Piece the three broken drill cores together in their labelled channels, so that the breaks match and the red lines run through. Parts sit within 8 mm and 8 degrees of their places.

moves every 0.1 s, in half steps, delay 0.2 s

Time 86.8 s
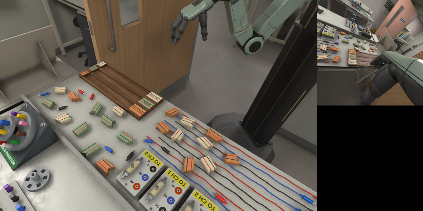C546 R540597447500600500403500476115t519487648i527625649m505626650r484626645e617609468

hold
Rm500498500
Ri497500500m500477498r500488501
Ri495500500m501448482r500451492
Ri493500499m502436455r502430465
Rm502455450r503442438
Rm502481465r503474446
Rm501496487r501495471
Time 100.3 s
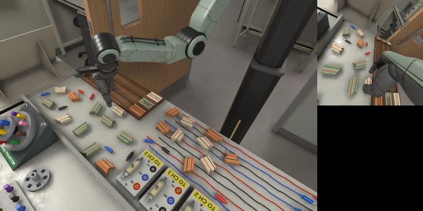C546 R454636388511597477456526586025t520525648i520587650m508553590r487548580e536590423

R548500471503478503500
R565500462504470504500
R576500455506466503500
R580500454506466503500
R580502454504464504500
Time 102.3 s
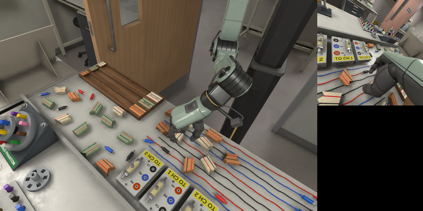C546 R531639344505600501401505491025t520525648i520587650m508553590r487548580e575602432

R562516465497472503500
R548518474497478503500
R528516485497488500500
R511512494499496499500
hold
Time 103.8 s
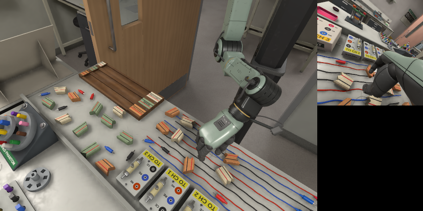C546 R550642332501600500408501461025t520525648i520587650m508553590r487548580e579602432

B496500500
B485500499
B471500499
B463500500
R510500495 B465500500
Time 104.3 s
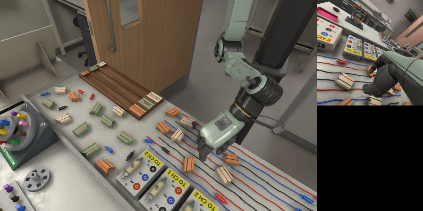C546 R552642331501600500408501461025t520525648i520587650m508553590r487548580e581602431

B475500500
hold
hold
hold
hold
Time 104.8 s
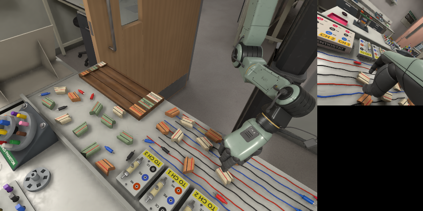C546 R567642323500600500408500461025t520525648i520587650m508553590r487548580e594602424

hold
hold
hold
hold
R487500505
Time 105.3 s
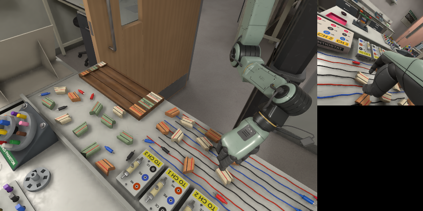C546 R565642324500600500408500461025t520525648i520587650m508553590r487548580e594602424

R482502505500498500500
R475506507500496500500
R471508508499496501500
R478508507
R492508503
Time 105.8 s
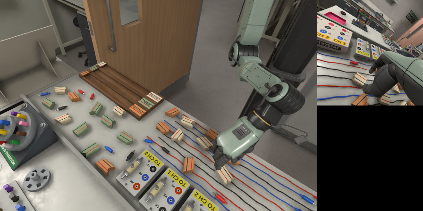C546 R561643325501600500408501460025t520525648i520587650m508553590r487548580e593602425

hold
hold
hold
hold
R503500497
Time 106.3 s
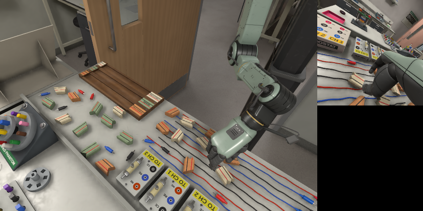C546 R559644326500600499409500459025t520525648i520587650m508553590r487548580e593603427

R510500492
R515500487
R518498486503500500500
R512498490
R507500495
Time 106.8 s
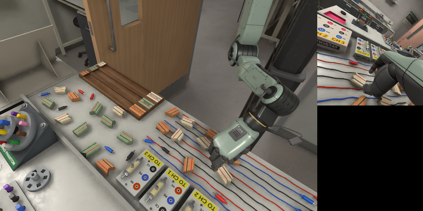C546 R560644324500600499409500459025t520525648i520587650m508553590r487548580e593602426

hold
hold
hold
R501516496
R503532494
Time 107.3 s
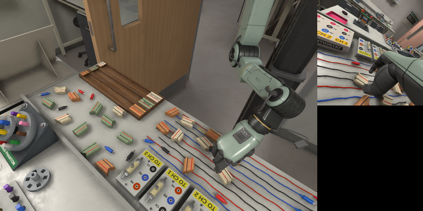C546 R562644323500600501409500459025t520525648i520587650m508553590r487548580e593602424

R504538493
R504538493497498500500t500502500i500499500
R503528494t500505500i500496500
R501516499
Rt500504500i500496500
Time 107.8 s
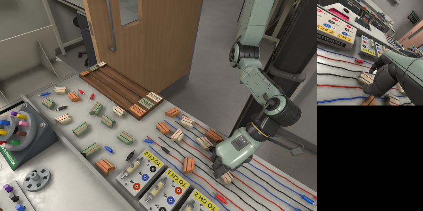C546 R563652321500600500409500458025t520526648i520587650m508553590r487548580e593602423

Rt500503500i500496500
Rt500503500i500495500
Ri500497499
Rt500508498i501492498m500500497r500500497
R499486501t501515496i502486496m500500496r500500496
R493470507t501516496i502485496
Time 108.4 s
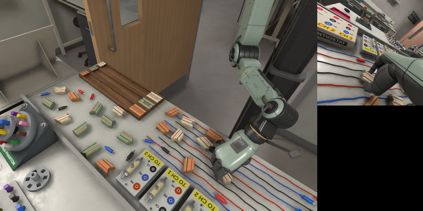C546 R563654321500600500409500458018t520531649i520582650m508553590r487548580e593602424

R475458531500498500500i502484496m500500496r500500497
R452454556500496500500m500500496r500500497
R438460571500494500500t501515496m500500496r500500497
R433470580500494500500m500500496r500501497
R430478583501494501500m500500496r500501497
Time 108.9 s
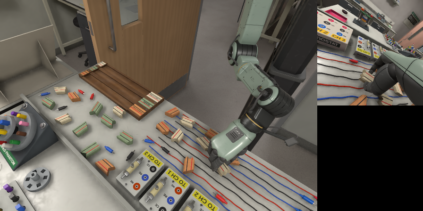C546 R557646327500600500410500457016t520532648i520581650m508553583r487549574e593603429

R430482580501494501500
R430486580501494501500m500500497r500501497
R430486580501494501500
R430488580500494500500m500501498r500501498
R433490580500494500500
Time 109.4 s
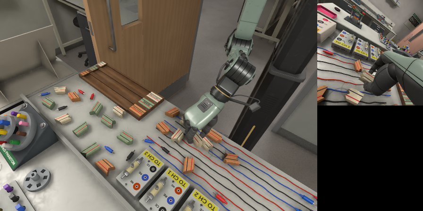C546 R538640350501600500413501451016t520532648i520581650m508553578r487550570e595604445

R434492578500494503500r500501499
R434494575500494503500
R436494574501494501500
R436496574501494501500
R436496574501494501500
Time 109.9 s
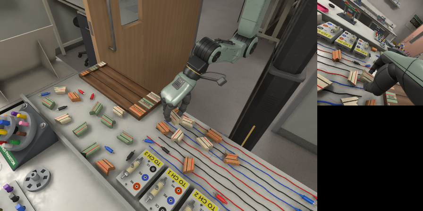C546 R520637372501600499416500445016t520532648i520581650m508554576r487551568e602603450

R436496574501494501500
R434496575501494501500
R433498580501494501500
R430498583501494501500
R427498583503494500500
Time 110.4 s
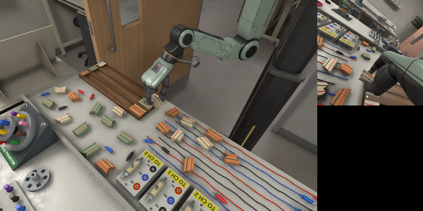C546 R502636393501600499420500440016t520532648i520581650m508554576r487551568e599604445

R427500583503494500500
R429500581501494501500
R429500581501494501500
R430500583501494501500
R430502583501494501500
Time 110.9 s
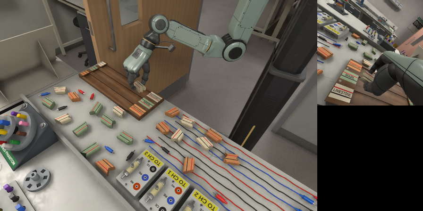C546 R482636416500600499424500435016t520532648i520581650m508554576r487551568e584603443

R429504581501494501500
R429504581501494499500
R430504583501494499500
R427506583501494501500
R429508581501494501500
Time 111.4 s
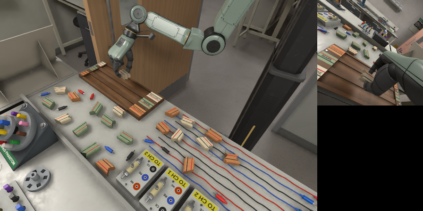C546 R463637439501600499428500430016t520532648i520581650m508554576r487551568e563599449

R433510580501494501500
R438512574501494501500
R442514566501494501500
R452518556
R464520543500498503500
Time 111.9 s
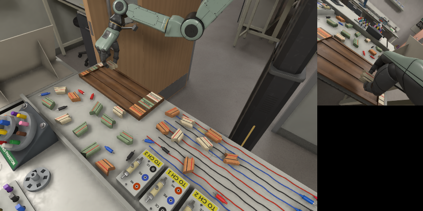C546 R444640461501600500433500426016t520532648i520581650m508554576r487551568e541587460

R478518524
R492512509
R499504501501500501500
hold
hold
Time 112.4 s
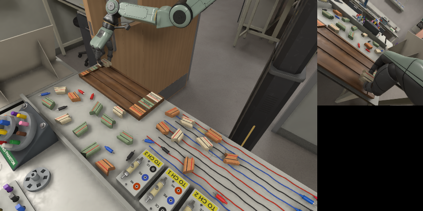C546 R435644471500600499434500424016t519532648i520581650m508554576r487551568e531578467

hold
R501510501
R501518501501502499500
R501522501
R500524500
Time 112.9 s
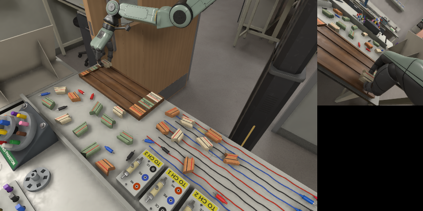C546 R435646471500600500434500424016t519532648i520581650m508554576r487551568e531578467

R500520500
R499512501
R496504504
R496502504t502512497i502488497
R497502503t501504499i501496499
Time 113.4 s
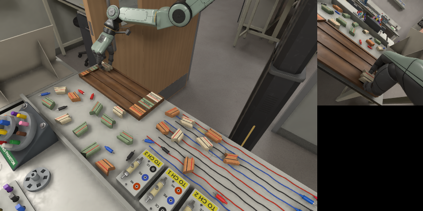C546 R435651472501600500434501425016t519532648i520581650m508554576r487551568e530577468

R499504501t500499500i500501500
hold
hold
Rt500500499i500502500
Rt500499500i499503500
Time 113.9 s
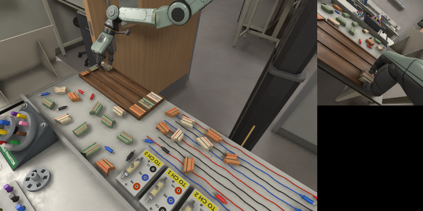C546 R435651472500600500434500425019t520530648i520582649m508554576r487551568e529576468

R500498500t500499500i499504500
R500486500t500499500
R501470496t500499500m500499503r500499503
R516464479t500498500m500500507r500499506
R529464462500502500500m500500507r500499506
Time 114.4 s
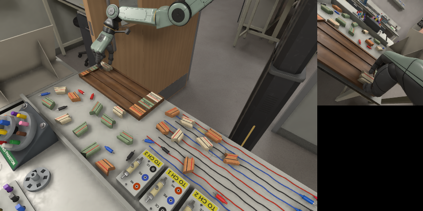C546 R435649472500600500434500425022t519528648i520586649m508554576r487551568e530577468

R540470447t500497500i500501500m500500507r500499507
R548476435500502500500m500500503r500499506
R556484427500504500500m500500503r500499505
R563488419499504499500m500500503
R565490413499504499500
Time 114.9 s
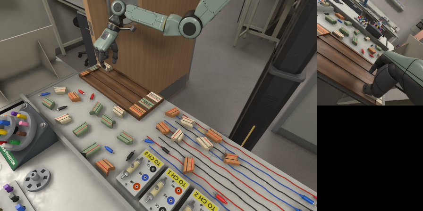C546 R444641459500600501432500426025t519525648i520587649m508553585r487549578e541587460

R568492410499506499500m500500502
R569494412m500500502
R568496410499504499500
R568498410499504499500
R567498412499504499500
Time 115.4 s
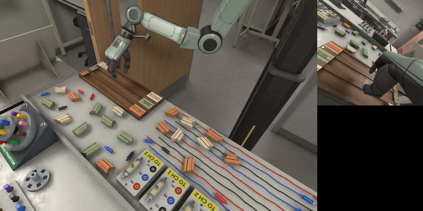C546 R463638435500600501429500429026t519525648i520587649m508553589r487549580e562598449

R567498412499506499500
R568500413
R568502413500504500500
R567504412500504500500
R567504412497504500500
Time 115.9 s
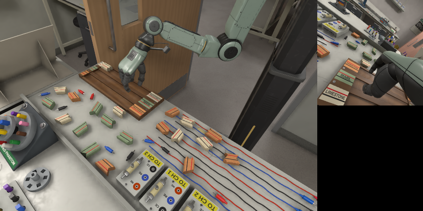C546 R481638411500600501426501433026t519525648i520587649m508553589r487549580e581603442

R567506412497504500500
R567508412499504499500
R567512415499504499500
R563514419497504500500
R552516431497504500500
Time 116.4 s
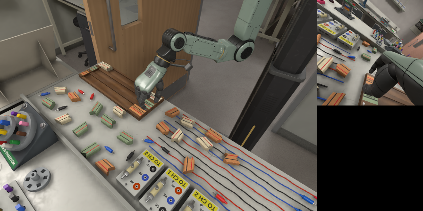C546 R500639386500600501423501436026t519525648i520587649m508553589r487549580e594604443

R540520447
R524518471499502499500
R508512488
R501506499
hold
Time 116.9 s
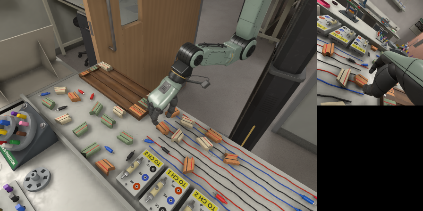C546 R511644371500600500421500439026t519525648i520587649m508553589r487549580e598604446

hold
hold
R503516497
R503532494
R504540493
R505538494t500501500
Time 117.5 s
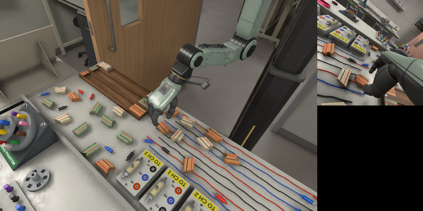C546 R511646371500600500421500439026t519525648i520587649m508553589r487549580e598604446

R506528497t500504501i500497501
R503516497
Rt500504500i500496500
Rt500505500i501494500
Rt500505500i501494500
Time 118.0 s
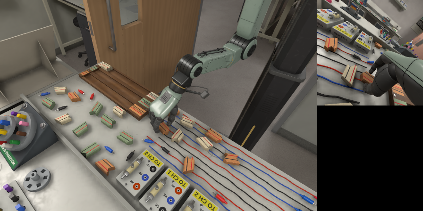C546 R512654370500600500421500439022t519528649i520585650m508553589r487549580e599604447

Rt500500499i500499500
Rt500506498i500494498m500500499r500500499
R500492500500502500500t501512497i501488497m500499496r500500496
R500482500500508500500t501517496i502484495
R499482499500518500500i502485496m500500496r500500496
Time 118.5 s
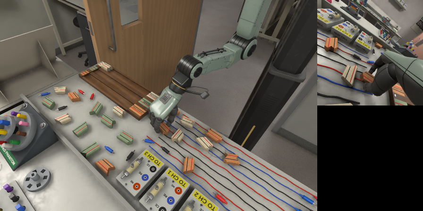C546 R512654370500600500421500439018t519530648i520582650m508553589r487549580e599604447

R499490499500528500500i503484496m500500496r500500497
R499494499500536500500t502517496i502485496m500500496r500500497
R497496497500538500500m500500496r500500497
R497498497500538500500m500500496r500501497
R499498499501536501500
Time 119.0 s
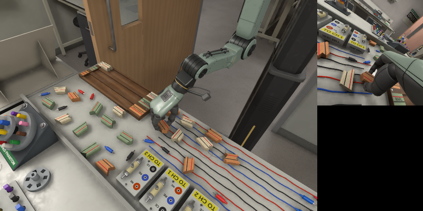C546 R512651370500600500410500457016t519531648i521580650m508552582r487549573e598604447

R499498499501536501500m500500497r500501497
R499498499500538500500
R497498497501538499500m500501498r500501498
R497498497501538499500
R497498497500536500500
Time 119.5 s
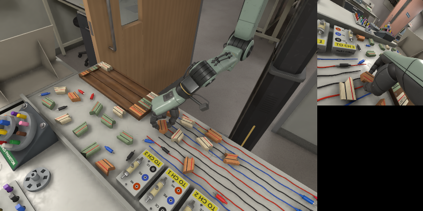C546 R511651369500600500400500491016t519532648i520580650m508552577r487550569e594604443

R499500499500536500500
R499500499500538500500
R499500499501538499500
R497498497501536499500
R497500497501536499500
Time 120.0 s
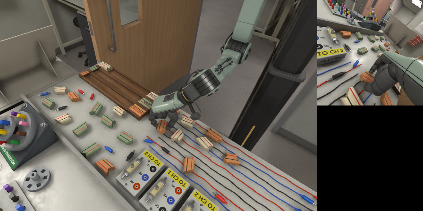C546 R510651369500600499404500527016t519532648i520580650m508553576r487551568e589604436

R499500499501538499500
R499500499500536500500
R500500497500534500500
R499504499501530499500
R499510499501520499500
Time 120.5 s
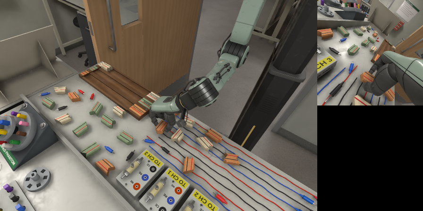C546 R510651368500600499420500559016t519532648i520580650m508553576r487551568e583602426

R500516500500510500500
R500514500500504500500
R500510500t502512497i502488497m500501499r500501499
Rt501504499i501496499m500501500r500500499
Rt500499500i500501500m500499500r500499500
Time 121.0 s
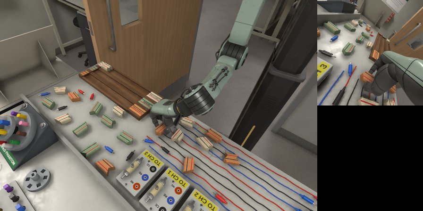C546 R510654368500600500431500572016t519532648i520580650m508553576r487551568e580601421

Rm500499501r500499501
Rt500499500r500500501
Ri500501500
Rt500497500i500503500
Rt500496500i500504500
Rt500497500m500500501r500500501
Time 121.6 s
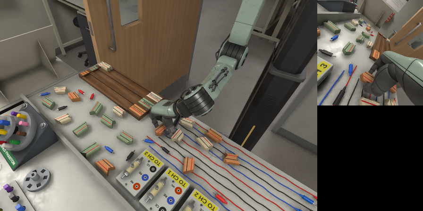C546 R510654368500600500431500572020t520529648i520582650m508553577r487551568e580601421

Rm500499506r500498505
Rm500499508r500498507
Ri499500500m500499508r500498508
Rm499500506r500499506
Rm499501504
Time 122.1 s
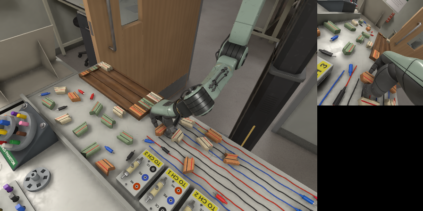C546 R510654368500600500431500572024t519526648i520586650m508552582r487549573e580601421

Rm500501502r500500502
R500498500m500501502
R500486500
R500472500
R499458499500490500500
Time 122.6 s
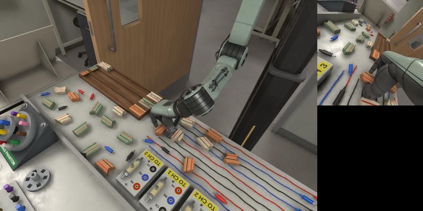C546 R510654368500600500431500572025t519526648i519587650m508552588r487548579e580601421

R496452496500478500500t500499500i500501500
R495468493500472500500
R494488492500468500500
R494498495500454500500i500499500
R499502499500438500500i500499500
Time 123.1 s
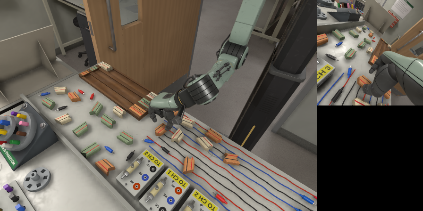C546 R509644367500600500421500562026t519525648i519588650m508553589r487548580e581601423

R501502501499430501500
R501500501499428501500
R501500501499430501500
R500500500497434500500
R500500500497438500500
